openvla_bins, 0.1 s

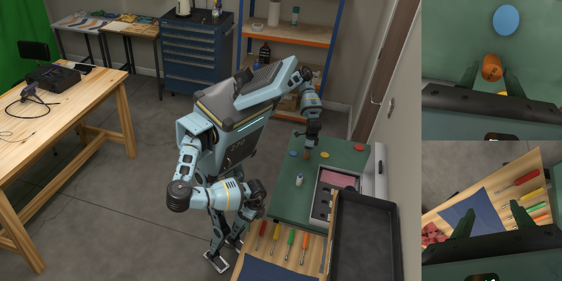R 182 361 1475, 1 78 63, 59 -51 62, 70. L 577 74 2008, 1 77 63, 36 -59 72, 50. Base. Camera 2192, 0 -77 -63

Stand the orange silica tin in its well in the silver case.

128 128 128 128 128 128 161 128 128 128 128 128 128 106 128 128 128
